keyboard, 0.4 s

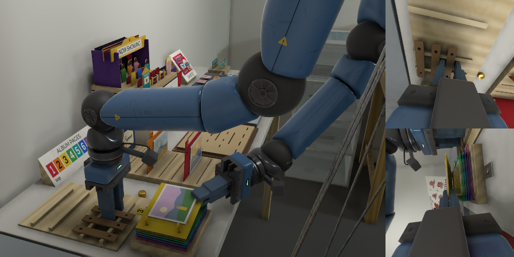R 15 440 632, -79 9 -60, -2 98 17, 5. L -166 486 654, 0 100 0, 33 0 94, 25. Base. Camera 509, 0 42 91, 100 0 0

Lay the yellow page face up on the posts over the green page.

R> z15 L> x25
